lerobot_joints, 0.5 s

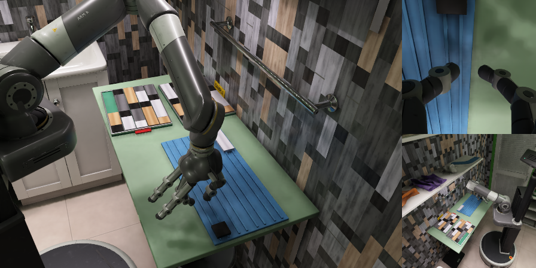R joints 0 62 -67 119 54 69 76, 337 -369 64, 0 1 -100, -92 39 0, 26, tips 0 -25 176, 30 122 159, 0 23 178, -30 125 157. Torso joints 824. Base. Camera -162 -827 818, 58 53 -62, 70 -72 3
{"j1.pos": 0.0, "j2.pos": 62.3, "j3.pos": -67.4, "j4.pos": 119.0, "j5.pos": 54.2, "j6.pos": 69.2, "j7.pos": 75.5, "grip.pos": 17, "thumb_x.pos": 0.0, "thumb_y.pos": -25.5, "thumb_z.pos": 175.8, "index_x.pos": 30.3, "index_y.pos": 122.4, "index_z.pos": 159.1, "middle_x.pos": 0.0, "middle_y.pos": 23.3, "middle_z.pos": 178.1, "ring_x.pos": -30.3, "ring_y.pos": 124.8, "ring_z.pos": 156.8, "t1.pos": 824.3, "forward.pos": 0.0, "left.pos": 0.0, "turn_left.pos": 0.0}

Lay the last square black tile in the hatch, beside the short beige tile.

{"j1.pos": 12.4, "j2.pos": 65.1, "j3.pos": -65.6, "j4.pos": 106.9, "j5.pos": 50.6, "j6.pos": 72.2, "j7.pos": 73.5, "grip.pos": 17, "thumb_x.pos": 0.0, "thumb_y.pos": -25.3, "thumb_z.pos": 175.7, "index_x.pos": 30.3, "index_y.pos": 125.7, "index_z.pos": 155.9, "middle_x.pos": 0.0, "middle_y.pos": 23.2, "middle_z.pos": 178.1, "ring_x.pos": -30.3, "ring_y.pos": 124.7, "ring_z.pos": 156.9, "t1.pos": 824.3, "forward.pos": 0.0, "left.pos": 0.0, "turn_left.pos": 0.0}
